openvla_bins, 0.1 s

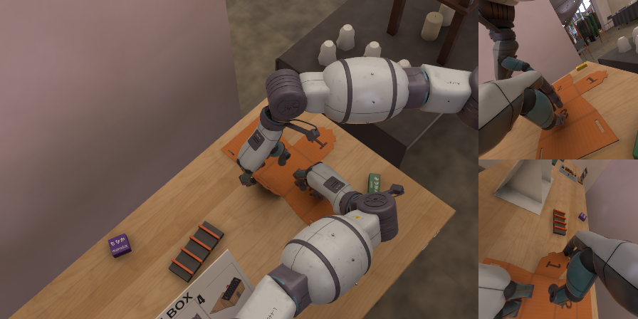R 70 29 1256, 26 40 88, -83 55 -1, 43, tips 21 15 148, 21 102 150, 8 54 93. L 189 74 1289, -19 23 95, 67 74 -5, 15, tips 22 -41 154, 30 -76 155, 6 -77 154. Base. Camera 1192, -8 -50 -86

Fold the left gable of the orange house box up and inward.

135 121 128 125 124 130 96 128 127 130 128 129 129 128 128 128 128 128 128 128 128 128 71 127 129 127 128 128 128 128 128 128 128 128 128
